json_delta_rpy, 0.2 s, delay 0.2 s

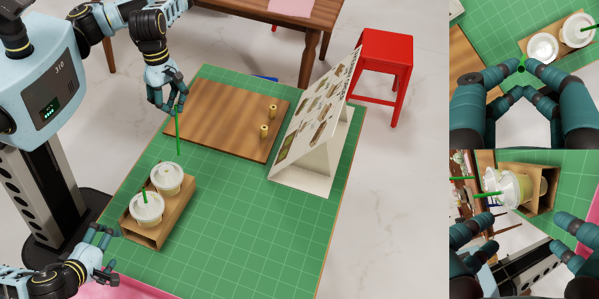R 435 -284 177, -1 82 -57, 2 -57 -82, 59, tips 19 -38 120, 19 38 120, -19 38 120, -19 -38 120. L 437 50 321, 24 -12 -96, -48 -88 -1, 3, tips 19 7 131, 19 -12 131, -19 -7 130, -19 5 130. Base. Camera 853 -655 1125, -23 60 -77, 93 38 2

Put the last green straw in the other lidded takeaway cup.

{"left": {"position": {"x": -0.7, "y": -1.7, "z": -0.3}, "rotation": {"roll": 0.3, "pitch": 0.0, "yaw": -0.3}, "grip": 0.00}}
